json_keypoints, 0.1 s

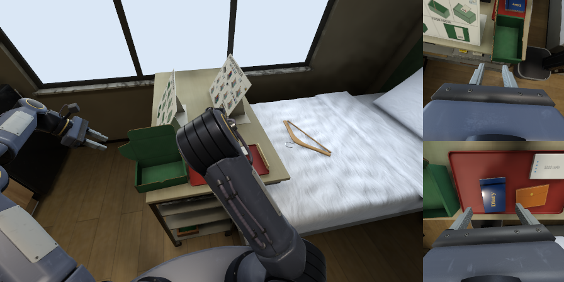R 517 -126 109, 0 0 -100, 5 -100 0, 98. L 594 303 216, 5 -61 -79, -100 -8 0, 40. Base. Head -12 47. Camera 52 -15 727, 67 -14 -73, -21 -98 0
{"right": {"points": [517.3, -126.6, 229.1, 514.2, -67.0, 109.3, 520.6, -185.2, 108.8]}, "left": {"points": [588.2, 376.3, 311.5, 563.8, 301.2, 216.3, 623.6, 305.7, 216.3]}, "base": [0.0, 0.0, 0.000], "head": [-0.210, 0.820]}

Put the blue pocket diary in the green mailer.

{"right": {"points": [517.4, -126.6, 229.0, 514.3, -67.1, 109.2, 520.7, -185.2, 108.8]}, "left": {"points": [598.6, 374.5, 314.3, 570.9, 300.4, 219.2, 630.8, 302.3, 219.2]}, "base": [0.0, -0.2, 0.000]}
